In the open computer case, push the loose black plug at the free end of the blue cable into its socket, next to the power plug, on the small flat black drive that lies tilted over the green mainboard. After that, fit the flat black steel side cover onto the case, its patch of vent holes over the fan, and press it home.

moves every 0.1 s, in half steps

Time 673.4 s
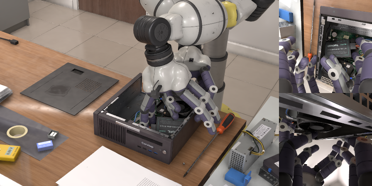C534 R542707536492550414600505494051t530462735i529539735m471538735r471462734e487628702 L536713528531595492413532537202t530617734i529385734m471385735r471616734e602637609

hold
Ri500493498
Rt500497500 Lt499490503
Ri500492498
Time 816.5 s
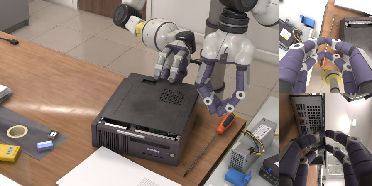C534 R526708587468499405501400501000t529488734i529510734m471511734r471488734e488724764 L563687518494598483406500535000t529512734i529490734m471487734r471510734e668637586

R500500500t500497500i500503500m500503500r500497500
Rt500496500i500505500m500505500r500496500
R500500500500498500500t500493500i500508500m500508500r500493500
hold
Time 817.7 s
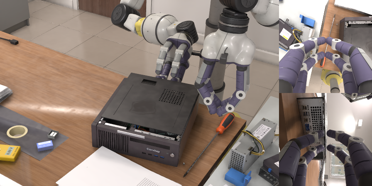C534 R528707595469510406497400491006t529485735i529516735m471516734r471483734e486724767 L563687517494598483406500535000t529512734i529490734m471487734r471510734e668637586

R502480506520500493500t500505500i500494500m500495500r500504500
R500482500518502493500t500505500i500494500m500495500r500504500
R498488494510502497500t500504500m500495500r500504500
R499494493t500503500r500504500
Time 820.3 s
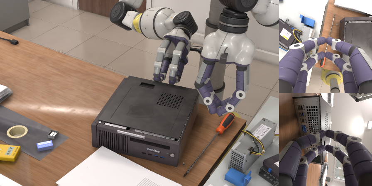C534 R526705587470521407494402480000t529489733i529511734m471510733r471488733e484719758 L563687518494598483406500535000t529512734i529490734m471488734r471510734e668637586

R498500494
R498502494t500511495i500483492m500484493r500515493
R499500496t500523489i500467482m500469483r500531484
Rt500529485i500459476m500461477r500539478
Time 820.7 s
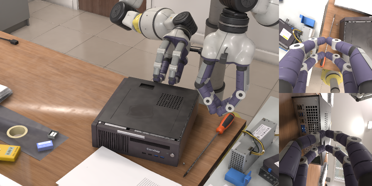C534 R526705586470521407494402480000t529490733i529509733m471509732r471490732e485718757 L563687518494598483406500535000t529512734i529490734m471488734r471510734e668637586

hold
Rt500528486m500461478r500538479
Ri500459477r500538479
R500500497t500525487i500462479m500465480r500535481
R501500494t500519490i500469484m500472485r500528486
R501500494t500513493i500477489m500480490r500519491 Lm500502499
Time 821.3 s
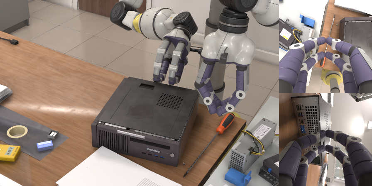C534 R526705586470521407494402480000t529491733i529510733m471509732r471490732e485718757 L563687518494598483406500535000t529512734i529490734m471488734r471510734e668637586

R499502493t500508496i500486494m500489495r500511495
Rt500502499i500494498m500497499r500503499
R501502494t500498500i500499500m500502500r500497501
Rt500504498i500492497m500494497r500505498
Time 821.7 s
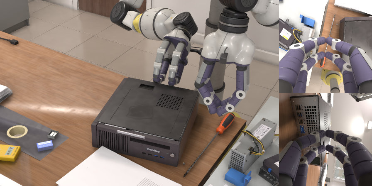C534 R525704585470521407494402480000t529489733i529511734m471512733r471489732e485718756 L563687518494598483406500535000t529512734i529490734m471487734r471510734e668637586

Rt500517492i500475487m500476488r500521489
Rt500528486i500461477m500462479r500536480
Rt500529485i500459476m500461478r500537479
R501500502t500499501i500501501m500502502r500497503 L494500502m500503499
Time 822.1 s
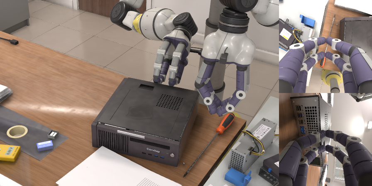C534 R526705585470521407494402480000t529491733i529510733m471509732r471490732e485718756 L563687518494598483406500535000t529512734i529490734m471487734r471510734e668637586

R505498512m500501502r500498503 L464504519504500499500
R508496525t500500501i500500501m500500502e492504512 L434508539507498496500
R507496530t500500499i500497498m500499499r500501499 L418510548509498495500
R509494529t500513494i500480490m500482491r500518491 L418510548509498495500
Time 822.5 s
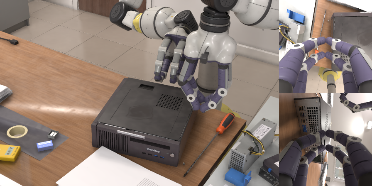C534 R527704590471521407494402480000t529489734i529511734m471511734r471488734e484719759 L549689526496599489406500534000t529512734i529490734m471487734r471510734e656637587

R510496528t500523488i500465481m500467482r500534482 L418510548509498495500
R509496526t500526486i500461478m500463479r500537479 L418508548507498496500e413498521
R506498516t500519490i500470484m500472485r500528485 L419510547507498496500
Rt500513493i500478489m500480490r500520490 L421514545507498496500
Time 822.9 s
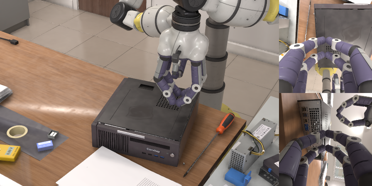C534 R529703594470520407494402480000t529490733i529509733m471509733r471490733e484721762 L532691536499600497405500533000t529512734i529490734m471487734r471510734e636635591

Rt500507496i500487494m500488494r500511494 L427516540506500498500
Rt500501499i500495498m500497498r500503498 L431518536503500500500
Rt500498500i500501500m500502500r500498500 L442522530501500502500
Rm500502500r500498500 L450526524500500500500
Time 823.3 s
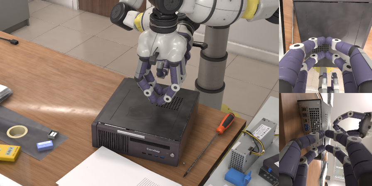C534 R529703594470520407494402480000t529487733i529511734m471511733r471487733e485721761 L518695544501600501405501532000t529512734i529490734m471487734r471510734e621634597

Rr500499500 L462530516
Rt500505498i500493497m500494497r500506497 L473528512
Rt500516492i500477488m500477489r500523489 L485528507
Rt500519490i500472485m500472486r500528486 L491528502
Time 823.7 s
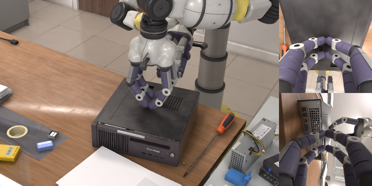C534 R529703594470521407494402480000t529489732i529509732m471509732r471489732e485721761 L512702546501600500405501532000t529512734i529490734m471487734r471510734e614635600

Rt500512493i500481490m500482491r500519491 L496520501
Rt500506497i500490496m500491496r500510496 L500512500
Rt500499500i500499500m500499500r500501500 L500512500t500494498i500510496m500510496r500490496
Rt500497501i500504501m500504501r500497501 L502512499t500483492i500525487m500526487r500474487
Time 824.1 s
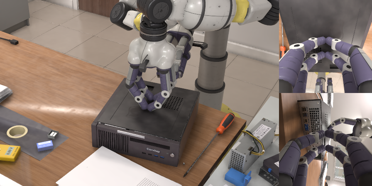C534 R529703594471521407494402480000t529487732i529509733m471510732r471488732e484720762 L512703546500600499405501533000t529511734i529490734m471488734r471509733e615637600

Rr500497501 L503512497t500472486i500539477m500540478r500460477
L506510495t500472485i500540476m500541477r500459476
R500500500t500510495i500485493m500485493r500514493 L508510494
Rt500522489i500469483m500469484r500530484 L509510492
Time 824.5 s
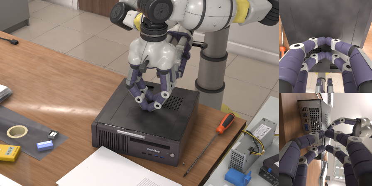C534 R529703594471521407494402480000t529488731i529509732m471510731r471489731e484721762 L512703546500600500406500533000t529510733i529491733m471490733r471508733e615637600

Rt500526486i500463478m500463479r500537479 Li500540477
Rt500520490i500471484m500471484r500529485 Lt500472486r500459477
Rt500513494i500479490m500480490r500521490 L506510498
Rt500507496i500487494m500488494r500512494
Rt500502499i500495498m500496498r500504498 Lm500541477
Rt500496501i500504502m500504502r500496502
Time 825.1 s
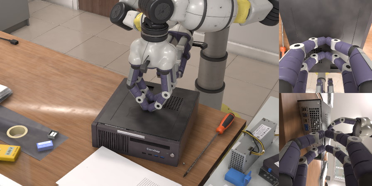C534 R529703594471521407494402480000t529488731i529509732m471510731r471489731e484721762 L512703546500600500406500533000t529510733i529491733m471489733r471508733e616637600

Rt500496501i500505502m500505502r500495502
hold
Rt500509497i500488495m500488495r500512495 Lr500459476
Rt500521491i500471485m500471485r500530485
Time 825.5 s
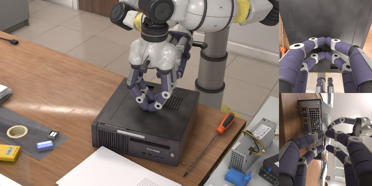C534 R529703594471521407494402480000t529487732i529510732m471511732r471487732e484721762 L512703546500600500406500533000t529510733i529491733m471490733r471508733e616637600

Rt500526487i500463479m500464479r500537479
Rt500518491i500473485m500473485r500527486
Rt500512494i500481490m500482491r500518491
Rt500506497i500489495m500490495r500510495
Rt500500499i500497499m500498499r500502499
Rt500495501i500505502m500506502r500494502
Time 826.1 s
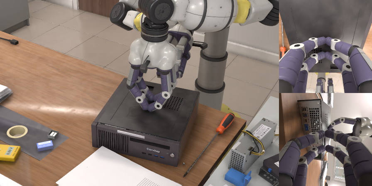C534 R529703594471521407494402480000t529487732i529509732m471510731r471488731e484721762 L512703546500600500406500533000t529510733i529491733m471490733r471508733e616637600

hold
hold
Rt500510496i500486494m500486494r500514494
Rt500523490i500469483m500469484r500531484
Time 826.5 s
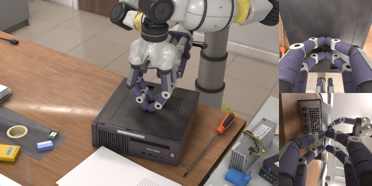C534 R529703594471521407494402480000t529488731i529509732m471510731r471489731e484721762 L512703546500600500406500533000t529510733i529491733m471490733r471508733e616637600

Rt500527487i500463478m500463479r500537479
Rt500519490i500472484m500472485r500528485
Rt500512493i500479489m500481490r500519490
Rt500506497i500487494m500489495r500511495
Rt500501499i500496498m500497499r500503499
Rt500495502i500505502m500505502r500495502
Ri500505502m500506502r500494502
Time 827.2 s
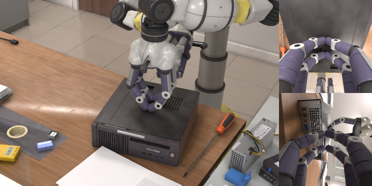C534 R529703594471521407494402480000t529486732i529511732m471512732r471487732e484721762 L512703546500600500406500533000t529510733i529491733m471490733r471508733e616637600

hold
Rt500510496i500486494m500486494r500514494
Rt500523490i500469484m500469485r500531485
Rt500527486i500463478m500463479r500537479
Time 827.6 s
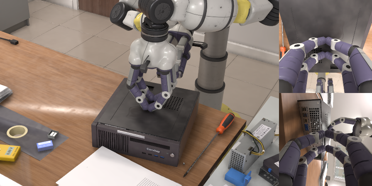C534 R529703594471521407494402480000t529489731i529508731m471509730r471490730e484721762 L512703546500600500406500533000t529510733i529491733m471490733r471508733e616637600

Rt500520489i500470483m500471484r500529484
Rt500514493i500478489m500479490r500521490
Rt500508496i500486493m500488494r500513494
Rt500502498i500495497m500496498r500504498
Rt500496501i500503502m500504502r500496502
Rt500495501i500505502m500506502r500494502
Rm500505502r500495502
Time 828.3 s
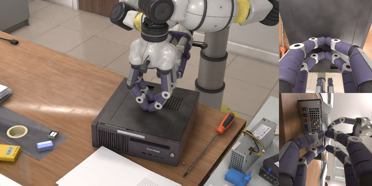C534 R529703594471521407494402480000t529485732i529511733m471513732r471486732e484721762 L512703546500600500406500533000t529510733i529491733m471490733r471508733e616637600

Rt500508497i500490495m500490496r500510496
Rt500521492i500472486m500472487r500528487
Rt500528487i500462478m500461479r500539479
Rt500521490i500469483m500470484r500530484
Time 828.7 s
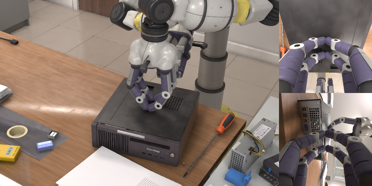C534 R529703594471521407494402480000t529490731i529509731m471509730r471490730e484721762 L512703546500600500406500533000t529510733i529491733m471490733r471508733e616637600

Rt500514493i500477488m500478489r500522489
Rt500508496i500485493m500487494r500513494
Rt500502499i500493498m500495498r500505498
Rt500497501i500502501m500503501r500497501
Rt500495501i500505502m500506502r500495502
Rr500495502
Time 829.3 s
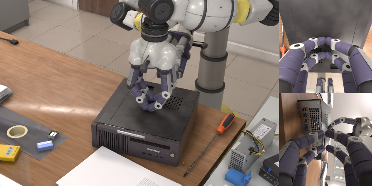C534 R529703594471521407494402480002t529485732i529512733m471513732r471486732e484721762 L512703546500600500406500533000t529510733i529491733m471490733r471508733e616637600

Rt500507497i500490496m500490496r500510496
Rt500521492i500472486m500472487r500528487
Rt500528487i500462478m500462479r500538479
Rt500521490i500469483m500470484r500530484
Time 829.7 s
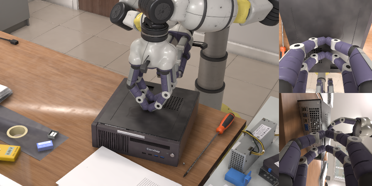C534 R529703594471521407494402480000t529490731i529509732m471509731r471490731e484721762 L512703546500600500406500533000t529510733i529491733m471490733r471508733e616637600

Rt500514493i500477488m500478489r500522489
Rt500508496i500485493m500486494r500514494
Rt500502498i500493497m500495498r500505498 L506514498
Rt500497501i500502501m500503501r500497501 L504520499
Rt500495501i500505502m500505502r500495502 L504526499
Rr500495502 L503530500
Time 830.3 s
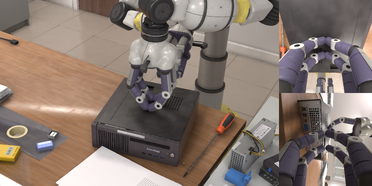C534 R529703595471520407494402480002t529485732i529512733m471513732r471486732e484720762 L512703546499600499406500533000t529509733i529491733m471489733r471508733e616637600

Rt500506498i500491497m500492497r500508497 L503536500
Rt500520492i500473487m500474487r500526487 L502542499
Rt500528486i500461477m500462478r500539478 L503546500
Rt500522489i500468482m500469483r500531483 L504550499
Rt500515493i500476488m500478489r500523489 L504552499
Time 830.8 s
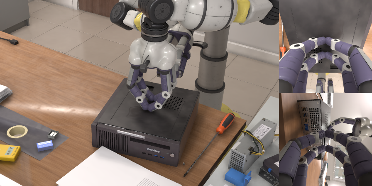C534 R529703595470520407494402480000t529490731i529508732m471509731r471490730e484721762 L512703546500600499406500533000t529509733i529491733m471489733r471508733e615637600

Rt500509495i500484492m500486493r500514493 L502554499
Rt500503498i500493496m500494497r500506497
Rt500498500i500501500m500502501r500498501
Rt500496501i500505502m500505502r500495502
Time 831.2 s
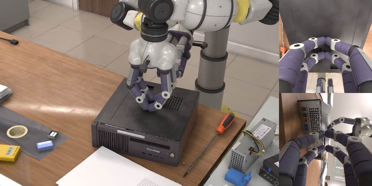C534 R529703595470520407494402480000t529488731i529510732m471510731r471488731e484721762 L512703546500600499406500533000t529509733i529491733m471489733r471508733e615637600

Rt500496501m500505502r500495502
Rt500499500i500501500m500500501r500500501
Rt500513495i500482491m500481492r500519492
Rt500525489i500466481m500465482r500535482
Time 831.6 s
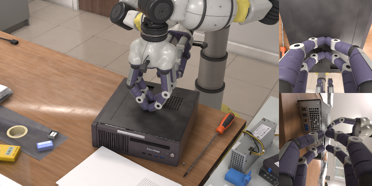C534 R529703595470520407494402480000t529487731i529509732m471510732r471489732e484721762 L512703546500600499406500533000t529509733i529491733m471489733r471508733e615637600

Rt500525488i500466480m500465480r500535480
Rt500517492i500474486m500474486r500526486
Rt500510495i500482491m500482491r500518491
Rt500504497i500490495m500491495r500510495
Rt500499500i500498500m500499499r500501499
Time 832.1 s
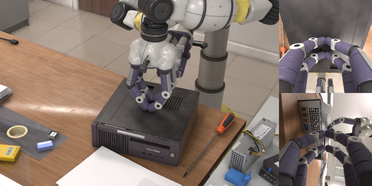C534 R529703595470520407494402480000t529488731i529509731m471510731r471489731e484721762 L512703546500600499406500533000t529509733i529491733m471489733r471508733e615637600

Rt500495502i500505503m500505502r500495502
Rm500505502r500495502
Rt500499500i500501500m500501500r500499500
Rt500514494i500481490m500481491r500519491
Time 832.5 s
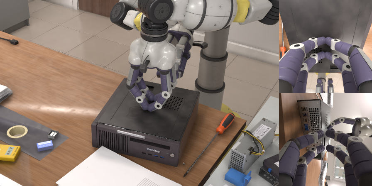C534 R529703595470520407494402480000t529485732i529511733m471512732r471486732e484721762 L512703546500600499406500533000t529509733i529491733m471489733r471508733e615637600

Rt500525488i500465480m500465481r500535481
Rt500525487i500465479m500466480r500534480
Rt500518491i500474486m500474486r500526486
Rt500511494i500481491m500483491r500518491
Rt500505497i500490495m500491495r500509496
Rt500499499i500498499m500499499r500501499
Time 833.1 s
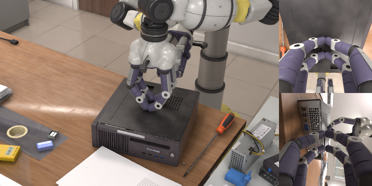C534 R529703595470520407494402480000t529488731i529509731m471510731r471489730e484721762 L512703546500600499406500533000t529509733i529491733m471489733r471508733e615637600

Rt500495502i500505503m500506503r500494503
hold
Rt500499501i500502501m500502501r500498501
Rt500513495i500483492m500482492r500517492
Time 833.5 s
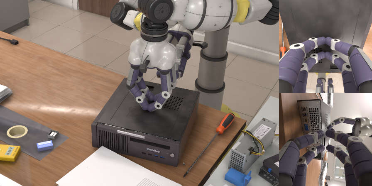C534 R529703595470520407494402480001t529485732i529512733m471513732r471486732e484721762 L512703546500600499406500533000t529509733i529491733m471489733r471508733e615637600

Rt500525488i500466481m500466481r500534482
Rt500525487i500465479m500465480r500535480
Rt500518491i500473485m500474486r500526487
Rt500511494i500482490m500482491r500517491
Rt500506497i500490495m500491496r500509496
Rt500500499i500498499m500499499r500501499
Rt500495502i500505503m500506503r500494503
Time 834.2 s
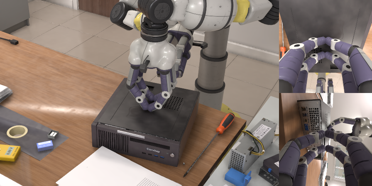C534 R529703595470520407494402480000t529488731i529509731m471510731r471489731e484721762 L512703546500600499406500533000t529509733i529491733m471489733r471508733e615637600

Ri500505502m500505502
Rr500496502
Rt500511496i500486494m500486494r500515494
Rt500523489i500468483m500469484r500532484
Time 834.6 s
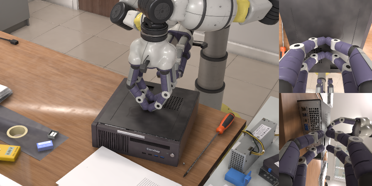C534 R529703595470520407494402480000t529487732i529510732m471511731r471487732e484721762 L512703546500600499406500533000t529509733i529491733m471489733r471508733e615637600

Rt500527486i500463478m500463479r500537479
Rt500520490i500471484m500472485r500528485
Rt500513493i500479489m500480489r500520489 L504558499
Rt500507496i500487494m500488494r500512494 L504562499
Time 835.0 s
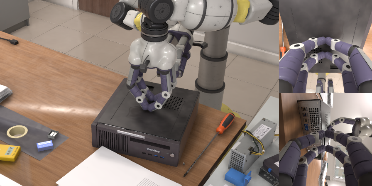C534 R529703595470520407494402480000t529489731i529509731m471509730r471490731e484721762 L512703546500600499406500533000t529509733i529491733m471489733r471508733e615637600

Rt500501499i500495498m500496498r500504498 L503566497
Rt500496501i500504502m500505502r500495502 L503568497
Rt500496501i500506502m500506502r500494502 L503572497
Rt500497501 L504574499
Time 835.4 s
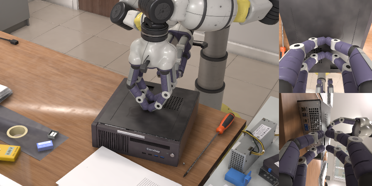C534 R529703595470520407494402481002t529485732i529513733m471514732r471485732e484721762 L512703546500600499406500533000t529509733i529491733m471489733r471508733e615637600

Rt500500501i500501501m500501501r500499501 L498508494500500500500
Rt500502501i500498501m500498501r500502501
Rt500503500i500496500m500496500r500504500 L499508498
Rt500503500i500496499
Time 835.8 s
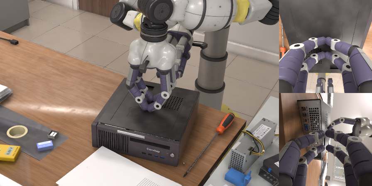C534 R529703595471520407494402480000t529486733i529511734m471512733r471486733e484721762 L512703546500600499406500533000t529509733i529491733m471489733r471508733e615636600

Rt500503500m500497500r500503500
Rt500512495i500483492m500483493r500517493
Rt500522489i500468483m500469484r500532484
Rt500519491i500473485m500474486r500527486 L502508499
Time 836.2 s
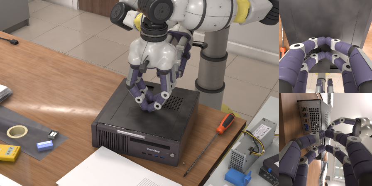C534 R529703594471521407494402480000t529490732i529509733m471509732r471490732e484721762 L512703546499600499406500533000t529509733i529491733m471489733r471508733e615636600

Rt500512494i500482491m500482491r500518491 L500512497502498499500
Rt500505498i500490496m500491496r500509496 L500516497
Rt500499500i500499500m500499500r500500499 L502516496
Rt500497501i500502501m500503501r500497501 L503516495
